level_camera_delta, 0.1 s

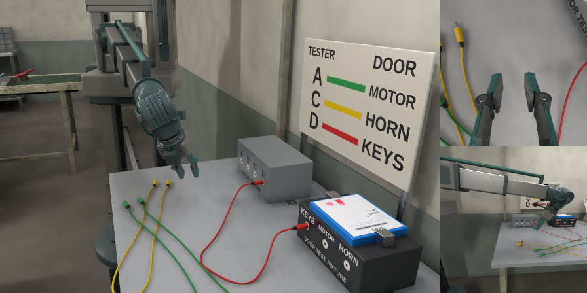R -86 394 881, 23 85 47, 97 -16 -17, 28. Base. Camera 487, 0 35 94, 100 0 0

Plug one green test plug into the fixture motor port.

R469503493501477505500 B500500500
